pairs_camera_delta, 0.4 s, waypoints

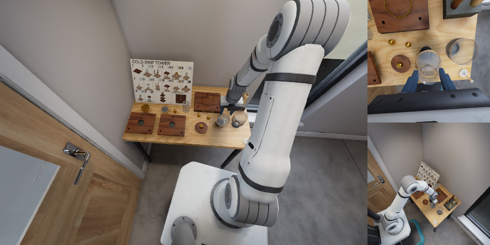R 248 -57 826, 1 51 86, 100 6 -5, 47. Camera 844, 0 -52 -85

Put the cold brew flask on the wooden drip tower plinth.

position x=-50 y=-117 z=+86 rotation rx=+0.1 ry=-0.4 rz=+0.2 grip=-5
